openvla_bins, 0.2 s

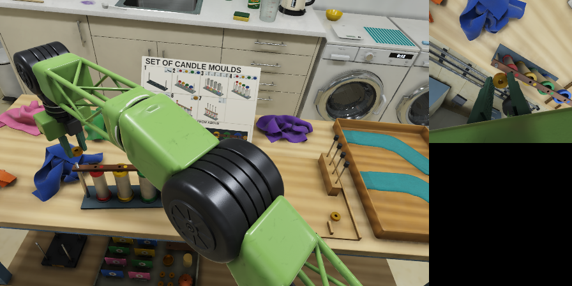R -355 25 754, -7 73 68, 66 -47 58, 26. Base. Camera 760, 8 -73 -68

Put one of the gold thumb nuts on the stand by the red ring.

118 137 139 129 126 126 39 128 128 128
